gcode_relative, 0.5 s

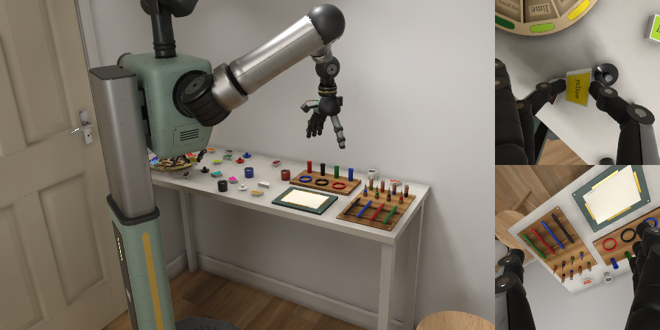R 522 -155 274, 0 0 -100, 0 100 0, 126, tips 0 -75 145, 23 74 147, 0 74 147, -23 74 147. L 267 446 68, 3 20 -98, 97 -26 -3, 24, tips 0 22 145, 23 -88 141, 0 -20 147, -23 -90 139. Base. Camera -398 -1347 797, 42 82 -38, 88 -48 -6

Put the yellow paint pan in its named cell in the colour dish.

T2 G91 G1 X5.8 Y85.3 Z-13.3 A0.3 B0.1 C-34.7 S9.3
T2 M100 (ring) 0.0 7.9 3.4
